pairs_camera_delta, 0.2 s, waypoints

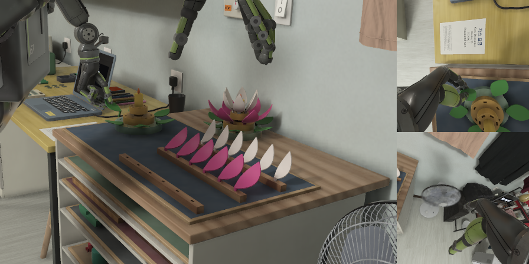R 28 -108 712, -3 96 29, 100 1 8, 96, tips 15 -12 123, 21 106 124, 4 106 125, -13 107 122, -28 104 102. L -286 -94 1669, 63 78 3, 71 -56 -43, 0, tips 15 -39 124, 23 -52 125, 6 -51 124, -10 -42 56, -22 -42 51. Base. Camera 493, 4 -95 -29

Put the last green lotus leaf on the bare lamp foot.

R: position x=+0 y=+0 z=+0 | L: position x=+1 y=+2 z=+2 thumb thumb_x=+0 thumb_y=-16 thumb_z=-6 index index_x=-2 index_y=+7 index_z=-3 middle middle_x=+0 middle_y=+5 middle_z=-2 ring ring_x=+0 ring_y=+0 ring_z=+0 little little_x=+0 little_y=+0 little_z=+0 | base forward=+0 left=+0 turn_left=+0.0
